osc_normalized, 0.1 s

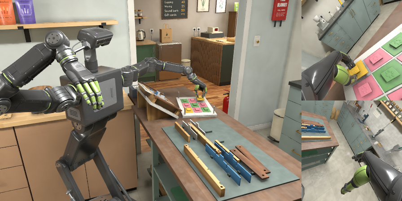R 359 -297 397, 0 0 -100, 100 0 0, 96, tips 15 -12 123, 21 106 124, 4 106 125, -13 107 122, -28 104 102. L 261 804 56, 0 0 -100, -82 -57 0, 21, tips 15 -26 124, 23 -63 124, 6 -62 125, -10 -42 56, -22 -42 51. Base. Camera 989 -770 687, -57 74 -36, 80 60 -3

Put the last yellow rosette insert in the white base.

[0.002, 0.000, -0.001, 0.000, 0.000, 0.000, -1.00, 0.000, 0.000, 0.000, 0.000, 0.000, 0.000, 0.000, 0.000, 0.000, 0.000, 0.000, 0.000, 0.000, 0.000, 0.000, 0.002, -0.001, -0.010, 0.000, 0.000, 0.000, 0.85, 0.000, 0.000, 0.000, 0.000, 0.000, 0.000, 0.000, 0.000, 0.000, 0.000, 0.000, 0.000, 0.000, 0.000, 0.000, 0.000, 0.000, 0.000]
